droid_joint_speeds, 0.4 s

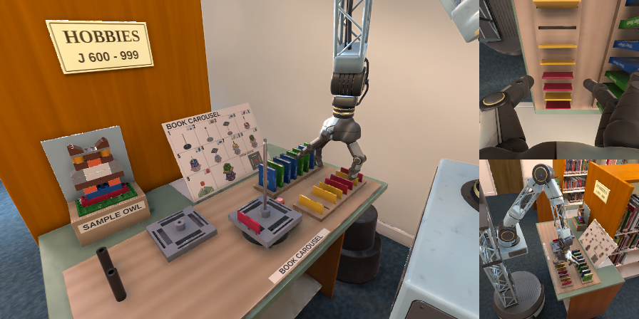R joints 6 32 -36 133 45 27 -70, 425 -277 117, 0 1 -100, 98 -17 0, 96, tips 0 -61 176, 30 125 157, 0 58 178, -30 125 157. Torso joints 549. Camera 182 450 499, 62 -66 -43, -74 -67 -5

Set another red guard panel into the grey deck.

[0.18, 0.10, 0.14, -0.04, 0.13, -0.07, -0.25, 0.37, 0.000, 0.000, 0.000, 0.000, 0.000, 0.000, 0.000, 0.000, 0.000, 0.000, 0.000, 0.000, 0.000]
